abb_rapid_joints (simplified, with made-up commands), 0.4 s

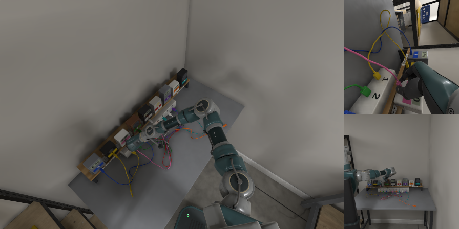R joints 85 60 -121 88 -21 4 51, 622 -275 123, 64 -17 -75, 26 96 1, 1, tips 15 36 124, 16 59 126, 6 45 62, -10 43 56, -22 42 51. Torso joints 814. Base. Camera 218 24 1119, 21 -51 -83, -92 -39 0
MoveAbsJ [84.9,60.3,-121.0,88.2,-21.3,3.8,51.4], v10, fine, tool0;
g_MoveTo 1.2;
Set_thumb [15.4,35.7,124.4];
Set_index [15.6,59.0,125.8];
Set_middle [6.5,44.8,62.4];
Set_ring [-10.0,42.8,55.6];
Set_little [-21.9,41.7,50.6];
Set_torso [814.1];
Set_base [0.0,0.0,0.0];

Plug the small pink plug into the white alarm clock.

MoveAbsJ [84.2,60.1,-120.2,88.3,-21.4,2.4,51.0], v10, fine, tool0;
g_MoveTo 0.0;
Set_thumb [16.4,46.2,121.3];
Set_index [17.6,47.8,121.8];
Set_middle [6.4,44.8,62.8];
Set_ring [-10.1,42.8,55.7];
Set_little [-21.5,41.6,50.8];
Set_base [-0.1,0.1,0.0];
